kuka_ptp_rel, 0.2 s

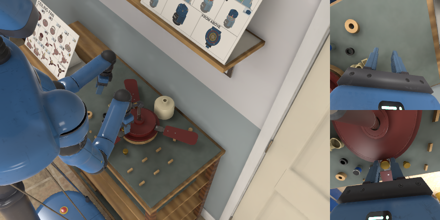R joints -33 14 87 -1 -101 -146, 453 24 896, 1 -1 -100, -3 -100 1, 33. L joints 7 21 74 -11 -107 -43, 506 312 888, -24 15 -96, 54 84 -1, 38. Torso joints 775. Base. Camera -131 -797 2284, 45 44 -78, 75 -66 6

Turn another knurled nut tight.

R: PTP_REL {A1 0.08, A2 -0.17, A3 0.25, A4 0.14, A5 0.01, A6 -17.53}
R: GRIP(0.0)
